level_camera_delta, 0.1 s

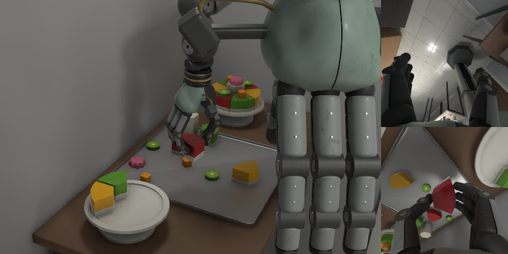R 32 601 1047, -2 100 -1, -91 -2 -42, 41, tips 0 -31 145, 23 26 146, 0 28 146, -23 26 146. L 92 225 347, 0 100 0, -6 0 100, 126, tips 0 76 145, 23 -74 147, 0 -74 147, -23 -74 147. Base. Camera 741, 2 47 88, 100 -4 0

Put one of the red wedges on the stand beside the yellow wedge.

R461500456500478501485t500503499i500499500m500498500r500499500 L499500500500500500500 B500500500
